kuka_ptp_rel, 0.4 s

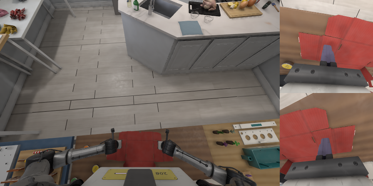R joints -16 41 -58 117 7 -72 68, 106 -178 73, 0 3 -100, -6 -100 -3, 0. L joints 2 46 -80 117 10 -70 82, 112 180 71, 0 -3 -100, 3 -100 3, 0. Torso joints 600. Base. Head 0 69. Camera 216 0 923, 36 0 -93, 0 -100 0

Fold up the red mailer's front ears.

R: PTP_REL {A1 3.52, A2 0.73, A3 2.06, A4 -7.15, A5 5.91, A6 5.94, A7 -3.63}
R: GRIP(0.2)
L: PTP_REL {A1 2.94, A2 0.69, A3 1.67, A4 -7.26, A5 5.50, A6 6.96, A7 -4.04}
